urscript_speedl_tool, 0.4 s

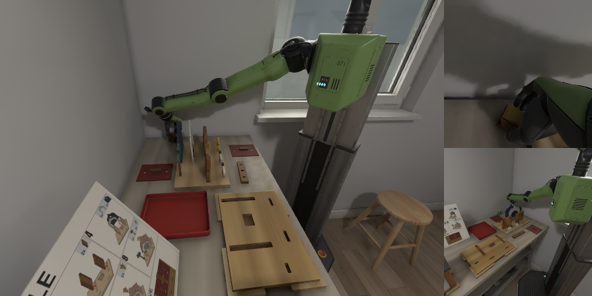R -254 490 992, -5 100 2, 46 0 89, 44, tips 15 17 124, 24 76 125, 6 76 125, -10 40 66. Base. Camera 536, 2 50 87, 100 -4 0

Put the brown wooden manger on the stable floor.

speedl(in_tool([-0.002, -0.003, 0.015, 0.00, 0.00, 0.00]), a=5)
rq_move(139)
set_thumb([0.000, 0.000, 0.000])
set_index([0.000, 0.000, 0.000])
set_middle([0.000, 0.000, 0.000])
set_ring([0.000, 0.000, 0.000])
set_base([0.000, 0.000, 0.000])
